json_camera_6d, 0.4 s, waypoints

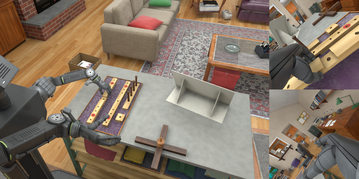R -81 137 777, 89 -31 34, 46 70 -54, 81, tips 13 -10 103, 18 89 104, 3 90 105, -11 90 102, -24 88 86. L -216 39 1582, 10 81 58, -94 -12 33, 31, tips 13 -18 104, 17 -62 105, 3 -62 105, -10 -62 102, -23 -59 91. Base. Camera 1165, -1 -73 -68
{"right": {"position": [-0.081, 0.137, 0.777], "rotation": [0.070, -0.639, -0.766, 0.457, 0.703, -0.544], "gripper": 0.081, "thumb": [0.013, -0.010, 0.103], "index": [0.018, 0.089, 0.104], "middle": [0.003, 0.090, 0.105], "ring": [-0.011, 0.090, 0.102], "little": [-0.024, 0.088, 0.086]}, "left": {"position": [-0.216, 0.039, 1.582], "rotation": [-0.339, 0.578, -0.742, -0.935, -0.123, 0.331], "gripper": 0.031, "thumb": [0.013, -0.018, 0.104], "index": [0.017, -0.062, 0.105], "middle": [0.003, -0.062, 0.105], "ring": [-0.010, -0.062, 0.102], "little": [-0.023, -0.059, 0.091]}, "base": [0.000, 0.000, 0.000]}

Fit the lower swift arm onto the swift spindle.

{"right": {"position": [-0.081, 0.137, 0.777], "rotation": [0.070, -0.639, -0.766, 0.457, 0.703, -0.544], "gripper": 0.081, "thumb": [0.013, -0.010, 0.103], "index": [0.018, 0.089, 0.104], "middle": [0.003, 0.090, 0.105], "ring": [-0.011, 0.090, 0.102], "little": [-0.024, 0.088, 0.086]}, "left": {"position": [-0.230, 0.040, 1.562], "rotation": [-0.339, 0.576, -0.744, -0.936, -0.122, 0.331], "gripper": 0.016, "thumb": [0.015, -0.042, 0.097], "index": [0.017, -0.048, 0.102], "middle": [0.003, -0.055, 0.104], "ring": [-0.011, -0.060, 0.102], "little": [-0.023, -0.059, 0.092]}, "base": [0.000, 0.000, 0.000]}
